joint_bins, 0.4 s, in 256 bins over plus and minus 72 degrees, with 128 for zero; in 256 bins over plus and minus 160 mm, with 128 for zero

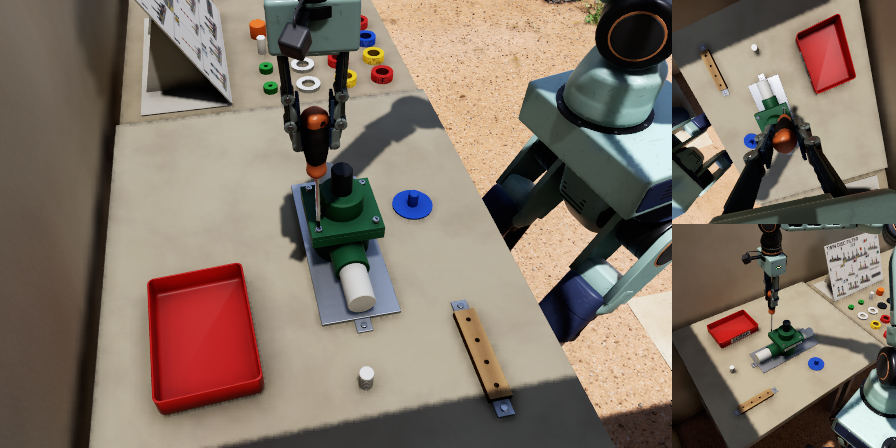R joints 49 40 74 91 -38 80 -43, 524 -3 276, 0 0 -100, 95 -30 0, 32. Torso joints 347. Base. Camera 726 516 717, -27 -62 -74, -92 40 1

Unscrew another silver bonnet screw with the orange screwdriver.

120 116 108 128 143 121 202 45 128 128 128 128
